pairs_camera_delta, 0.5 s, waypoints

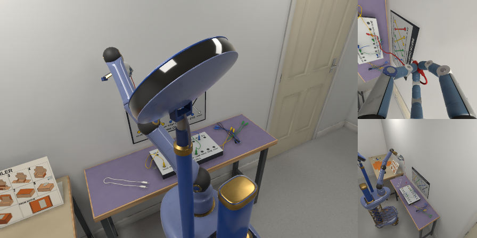R -281 -221 1219, 0 18 98, -10 -98 17, 7, tips 0 -9 144, 12 4 146, -12 4 146. Base. Camera 1157, -6 -82 -57

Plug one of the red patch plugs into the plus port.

position x=-65 y=+26 z=-2 rotation rx=-0.5 ry=-5.2 rz=-3.1 grip=-7 thumb thumb_x=+0 thumb_y=+1 thumb_z=+0 index index_x=-9 index_y=-2 index_z=-4 middle middle_x=+8 middle_y=-2 middle_z=-3 | base forward=+0 left=+0 turn_left=+0.0
